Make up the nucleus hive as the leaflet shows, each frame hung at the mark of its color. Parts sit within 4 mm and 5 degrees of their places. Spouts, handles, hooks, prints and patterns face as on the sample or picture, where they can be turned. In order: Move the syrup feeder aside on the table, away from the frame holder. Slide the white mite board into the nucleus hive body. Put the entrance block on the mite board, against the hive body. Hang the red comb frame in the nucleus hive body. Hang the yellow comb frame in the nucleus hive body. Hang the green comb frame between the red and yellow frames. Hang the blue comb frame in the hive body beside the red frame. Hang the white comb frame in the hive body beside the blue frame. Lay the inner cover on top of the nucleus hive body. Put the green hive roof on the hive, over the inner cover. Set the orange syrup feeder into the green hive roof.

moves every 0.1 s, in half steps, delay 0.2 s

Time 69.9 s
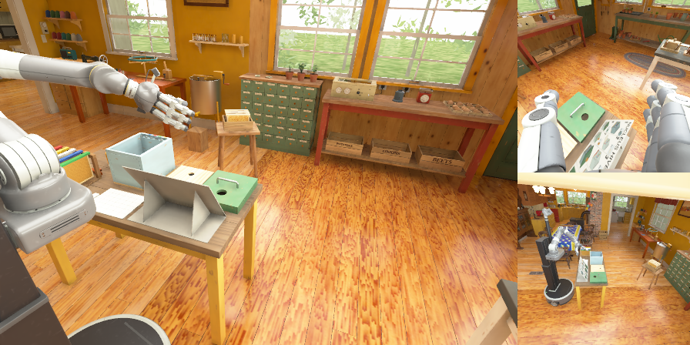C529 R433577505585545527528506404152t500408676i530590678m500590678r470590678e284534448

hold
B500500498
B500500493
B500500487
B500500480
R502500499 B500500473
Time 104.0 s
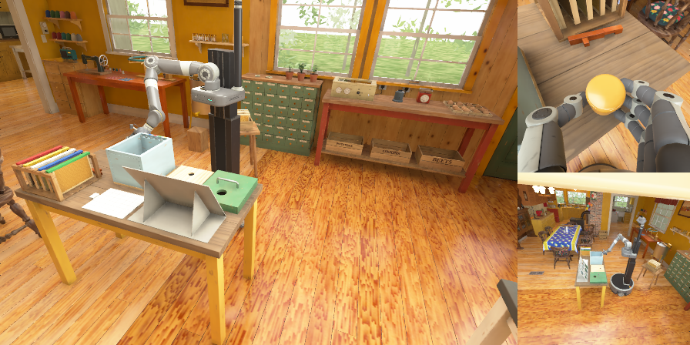C529 R303693654442570459442500582052t500463675i530533678m500538679r470530677e325577752

Rt500512498i500494499m500487497r500499500
Rt500509498i500495499m500490498
Rt500503500i500498500m500497500
Rt500499500i500501500m500501500r500501500
Rt500498500i500502500m500502500r500502500
Rt500497500i500504500m500503500r500504500
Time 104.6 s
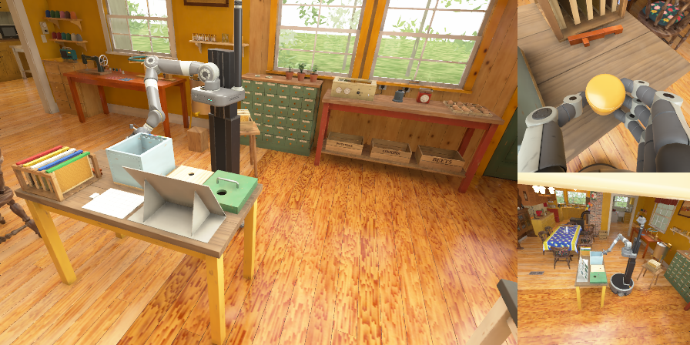C529 R303693654442570459442500582052t500463675i530533678m500538679r470530677e325577752

Rt500496500i500504500m500504500r500505500
Rt500488500i500513500m500511500r500516501
Ri500512500m500509499r500515501
Ri500510500m500506499r500512501
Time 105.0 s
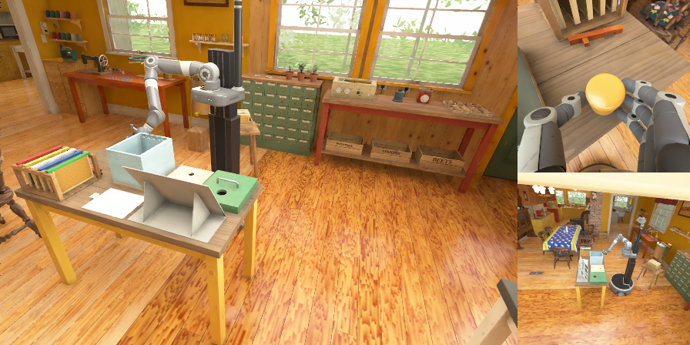C529 R303693654442570459442500582060t500459676i530538678m500542679r470535677e325577752

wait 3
Rr500501500
hold
R500498500
R504486503
R510470506e504478512
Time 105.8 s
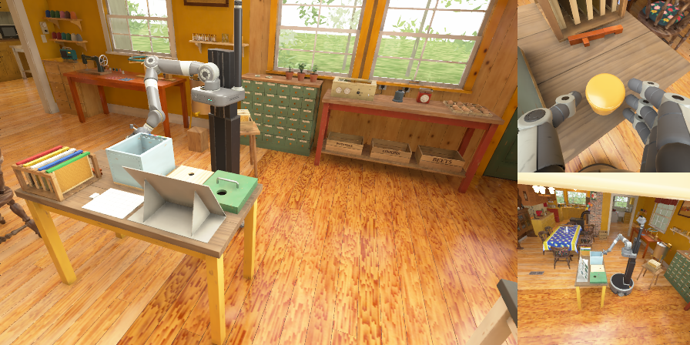C529 R303693654442570459442500582078t500449676i530549678m500550678r470549678e325577752

R514452511e506460517
R516440514e509444518
R518434513e512440519
R520434513e514440515
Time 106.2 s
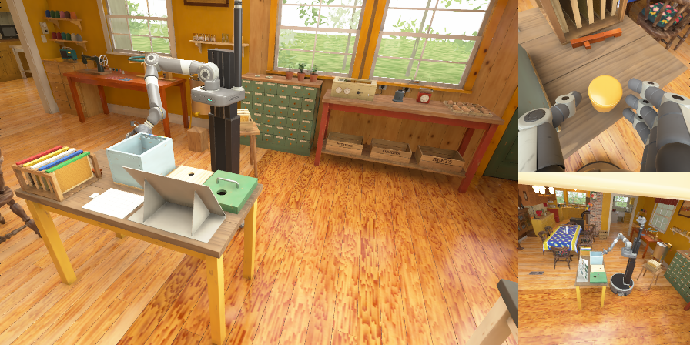C529 R305687655442570459442500582078t500449676i530549678m500550678r470549678e326572754

R518434513e518436513
R517436512e521434510
R517436512503504496500e524430504
R516442510504508494500
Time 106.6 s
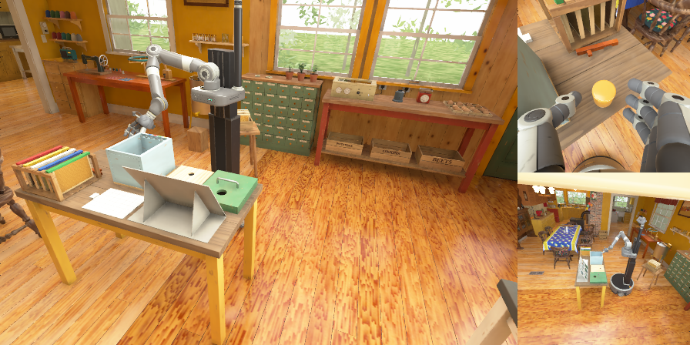C529 R309672658442570459442500582078t500449676i530549678m500550678r470549678e330558758

R508458503508516489500
R501476497511522486500
R498484492510522484500
R499486494508520485500
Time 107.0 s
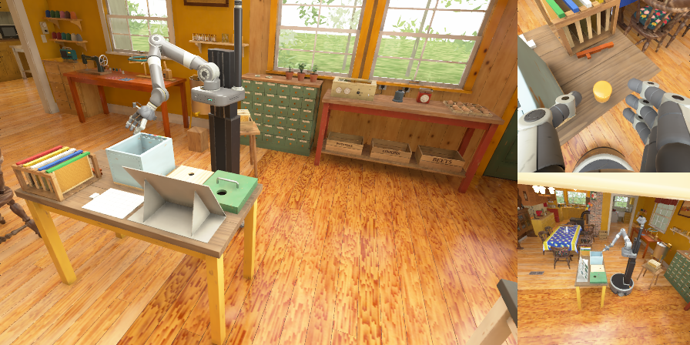C529 R312660660443574465448500585078t500449676i530549678m500550678r470549678e335542756

R496484497506514490500e513472476
R497486499505508493500e510482488
R497490499503506496500
R499492498
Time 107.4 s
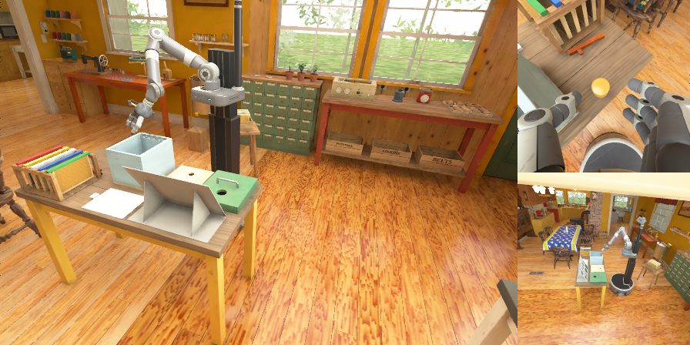C529 R312656659447582478460499592078t500449676i530549678m500550678r470549678e338533747

hold
hold
hold
B503500500
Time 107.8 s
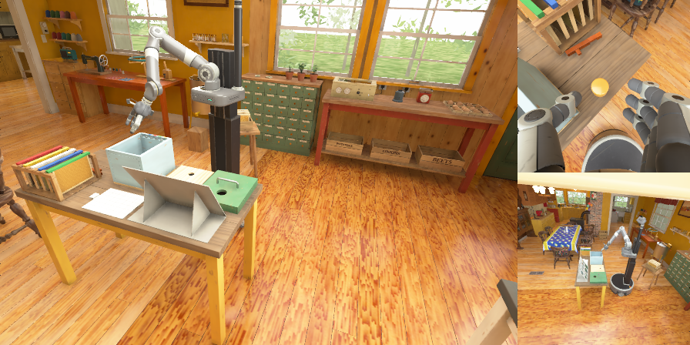C529 R312655659447583480463499593078t500449676i530549678m500550678r470549678e339532746

B513500500
B526500500
B539500499
R498502496 B549500499
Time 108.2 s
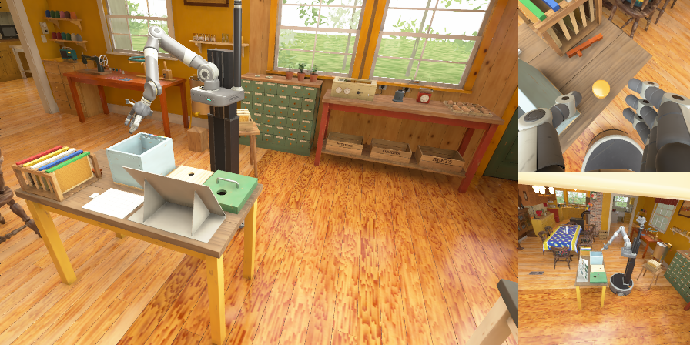C529 R310654657447582480463499593078t500449676i530549678m500550678r470549678e338532744

B556500499
B559500499
B559500499
B556500499
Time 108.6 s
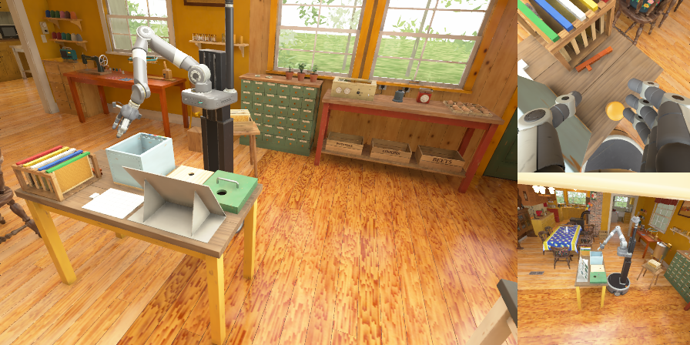C529 R298655637447583480463499593078t500449676i530549678m500550678r470549678e327532727

B550500499
B541500500
B529500500
B515500500
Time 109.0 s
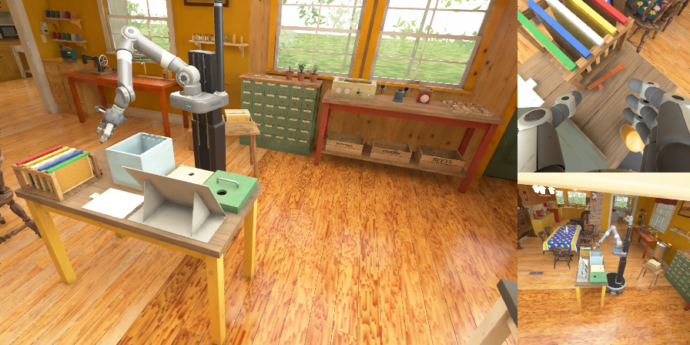C529 R284655617447583480463499593078t500449676i530549678m500550678r470549678e314531706

hold
hold
hold
hold
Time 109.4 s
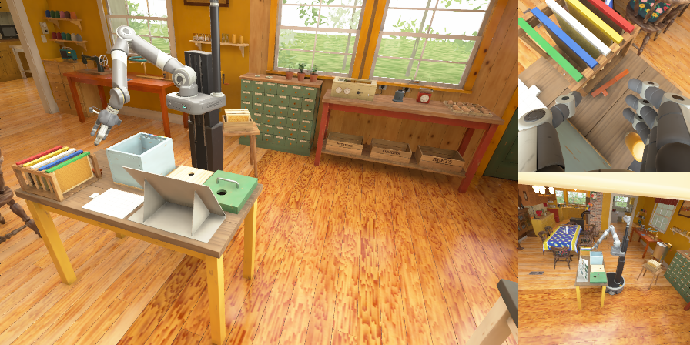C529 R282655613447583480463499593078t500449676i530549678m500550678r470549678e309531699

Rt500499500i500501500r500501500
Rt500493502i500510501m500506502r500511501
Rt500482504i500532500m500519503r500532500
Rt500466502i500554492m500532502r500551494
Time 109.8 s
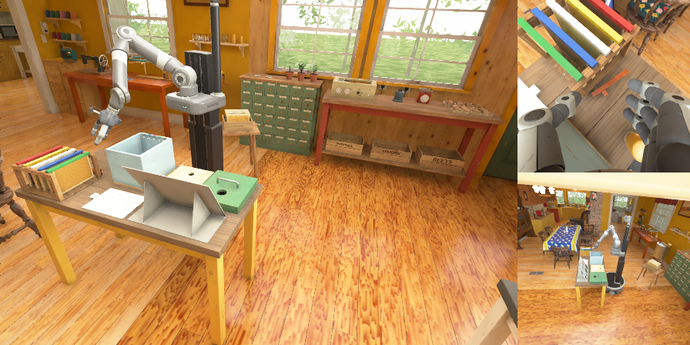C529 R282655613447583480463499593078t500448676i530550678m500550678r470550678e309532700

Rt500468500i500556484m500531499r500555484
Rt500474497i500539483m500522497r500539484
Rt500488497i500520488m500511497r500523486
Rt500494498i500511491r500513490
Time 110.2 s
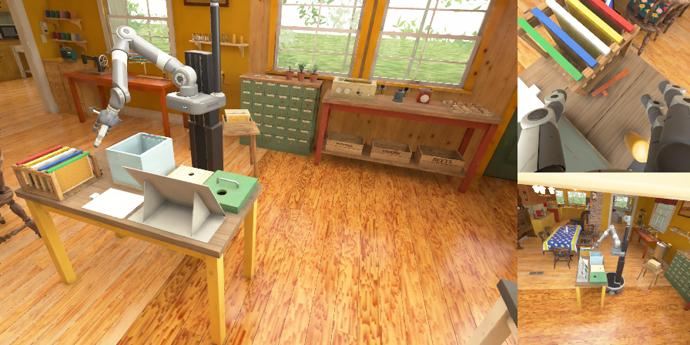C529 R282655613447583480463499593144t500416679i530607669m500583680r470606670e309532700

Ri500508494
R499500498t500503499m500496500
R501500488t500512499m500488500r500502498
R503500474501502497500t500511499m500488500
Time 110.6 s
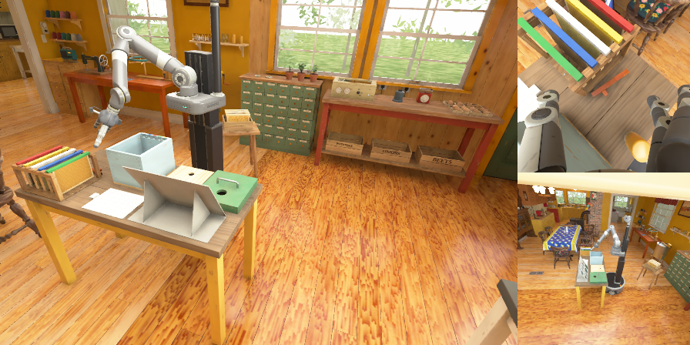C529 R282655613447583480463499593152t500407676i530624658m500590678r470623658e309532700

R504500458503506496500t500509499m500489500
R505502444502506495500t500508499m500489499e493510445
R509504433503508492500t500507500m500489500e491516437
R509504428503512492500t500507500m500489500e495518427
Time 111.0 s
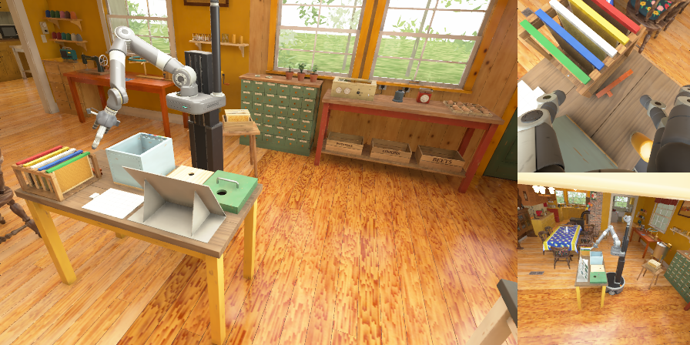C529 R282655606448584482466499594132t500420676i530624658m500576678r470624657e309532694

R510506421504514489500t500507500m500488500e498522420
R512506416505516488500t500507500m500488500e500526420
R509508415504516487500t500508500m500488500e500532420
R507510416504518485500t500508499m500488500e500540424
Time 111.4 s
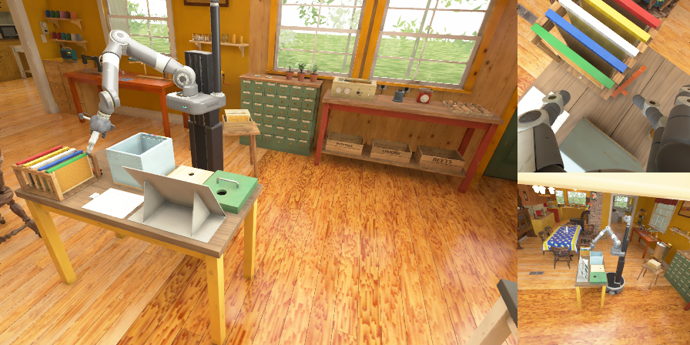C529 R284656589454588489475499597109t500429676i530624658m500561678r470625657e307536678

R504514418503520483500t500509499m500488500
R501518417501520484500t500509500m500488500
R500524420501518484500t500510500m500495500
R501530421501518484500t500510500m500495500e510564430
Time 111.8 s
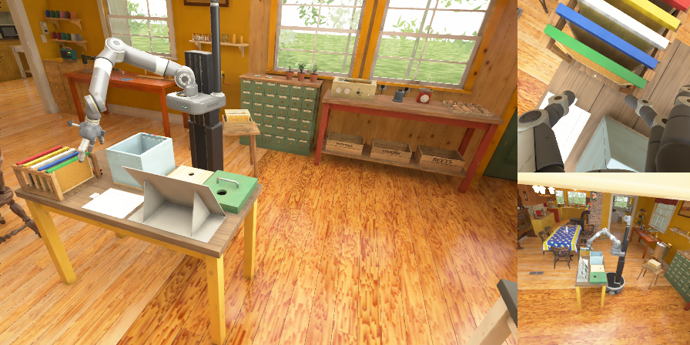C529 R285659571464593498489498599086t500438676i530624658m500547678r470625657e307545660

R504536427499520485500t500510500m500496500e512570434
R505542430499520485500t500511500e517574436
R510548439498520483500t500512500
R514556448498522483500t500501500m500496500
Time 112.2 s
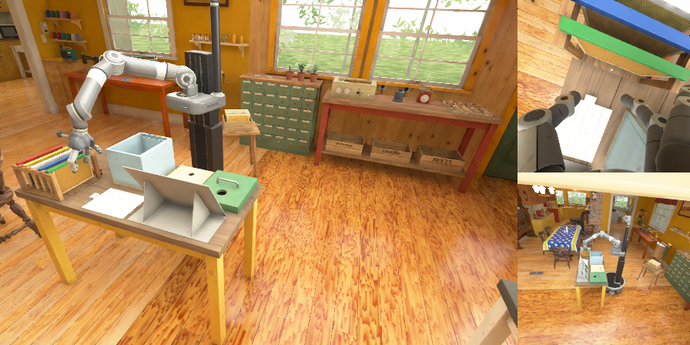C529 R286667554477597504504497600069t500448676i530624658m500540678r470625657e310559644

R522562464496522484500t500505499i500498502m500489498r500496504
R529566481495518485500t500501500i500501499m500499500r500501500
R527558496495516489500t500507499i500499500m500494499r500498502
R522546504496514491500t500504500i500502498m500506501r500501499
